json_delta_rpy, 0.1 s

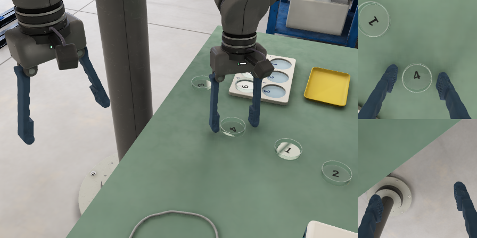R 522 -320 143, 0 0 -100, 20 -98 0, 124. L 564 5 27, 13 -4 -99, -33 -95 0, 70. Camera 1035 -404 535, -67 39 -64, 50 86 0

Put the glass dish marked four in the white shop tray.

{"left": {"position": {"x": 0.3, "y": 0.3, "z": -0.5}, "grip": 0.51}}
